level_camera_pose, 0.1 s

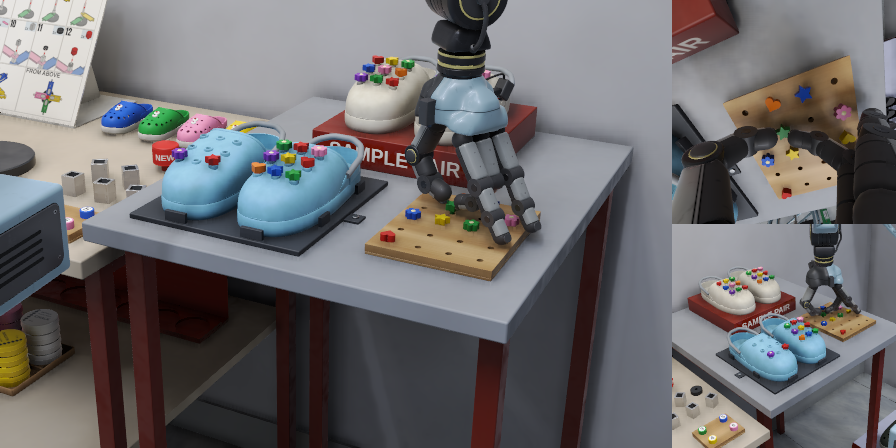R 161 516 1257, 1 100 0, 65 0 -76, 11, tips 0 -20 158, 30 107 171, 0 15 160, -30 110 169. Camera 1386, 1 40 92, 100 -1 0
R540629564501600500565500424011t500500500i500500500m500500500r500500500

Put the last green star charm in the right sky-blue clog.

R540625564501600500565500424000t500503498i500504497m500495498r500502499
